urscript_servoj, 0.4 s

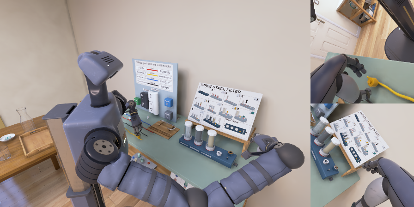R joints 60 17 -14 63 73 -83 -61, 698 -141 260, 29 31 -91, 22 90 38, 96, tips 15 -12 123, 21 106 124, 4 106 125, -13 107 122, -28 104 102. L joints -50 26 55 128 93 -98 -107, 178 394 57, 27 0 -96, 0 100 0, 36, tips 15 -21 124, 24 -73 125, 6 -72 126, -10 -40 66, -22 -39 60. Torso joints 748. Base. Camera 213 -602 742, 9 91 -41, 99 -12 -3
servoj([1.0547, 0.2896, -0.2410, 1.0993, 1.2700, -1.4519, -1.0733]) # right
rq_move(0) # right
set_thumb([0.015, -0.012, 0.123]) # right
set_index([0.021, 0.106, 0.124]) # right
set_middle([0.004, 0.106, 0.125]) # right
set_ring([-0.013, 0.107, 0.122]) # right
set_little([-0.028, 0.104, 0.102]) # right
servoj([-0.8741, 0.4528, 0.9574, 2.2256, 1.6302, -1.7052, -1.8737]) # left
rq_move(160) # left
set_thumb([0.015, -0.021, 0.124]) # left
set_index([0.024, -0.073, 0.125]) # left
set_middle([0.006, -0.072, 0.126]) # left
set_ring([-0.010, -0.040, 0.066]) # left
set_little([-0.022, -0.039, 0.060]) # left
set_torso([0.748])
set_base([0.000, 0.000, 0.0000])

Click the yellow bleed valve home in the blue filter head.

servoj([1.0552, 0.2893, -0.2412, 1.0983, 1.2700, -1.4517, -1.0737]) # right
servoj([-0.8640, 0.4297, 0.8900, 2.1809, 1.5654, -1.6682, -1.9449]) # left
set_thumb([0.015, -0.021, 0.125]) # left
set_index([0.023, -0.072, 0.126]) # left
set_little([-0.021, -0.039, 0.060]) # left
